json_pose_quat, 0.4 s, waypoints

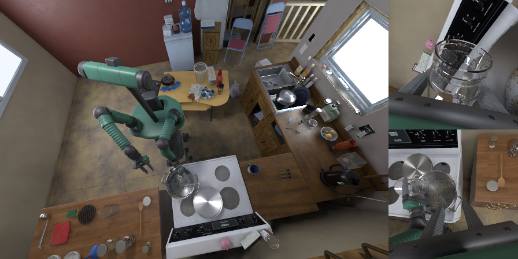R 512 -62 465, 45 17 -88, 30 -95 -3, 40. L 643 207 238, 91 41 -12, -1 -27 -96, 91. Base. Camera 691 346 1528, -40 1 -92, 17 98 -7
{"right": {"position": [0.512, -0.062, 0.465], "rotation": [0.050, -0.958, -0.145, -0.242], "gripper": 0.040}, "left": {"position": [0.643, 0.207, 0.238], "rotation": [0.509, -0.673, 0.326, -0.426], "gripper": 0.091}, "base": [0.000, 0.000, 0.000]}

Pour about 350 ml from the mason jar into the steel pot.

{"right": {"position": [0.511, -0.062, 0.466], "rotation": [0.049, -0.958, -0.146, -0.242]}, "left": {"position": [0.643, 0.208, 0.258], "rotation": [0.400, -0.743, 0.257, -0.471], "gripper": 0.081}}
